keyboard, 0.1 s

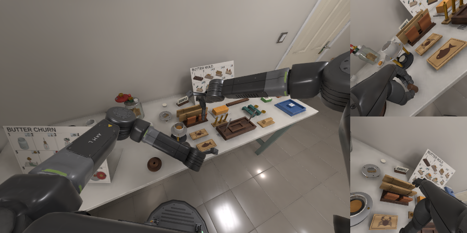R 142 451 491, 0 100 0, -3 0 100, 96, tips 15 -31 112, 21 125 112, 4 125 113, -13 126 109, -29 119 91. L 58 619 294, 0 100 0, 26 0 -97, 12, tips 15 -32 124, 24 -60 126, 6 -58 125, -10 -40 60, -21 -40 54. Base. Head 7 46. Camera 653, 0 72 70, 100 0 0

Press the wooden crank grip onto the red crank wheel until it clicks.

L> a1 r11 w1 x12 ring 0 -1 -2 little -1 0 -2
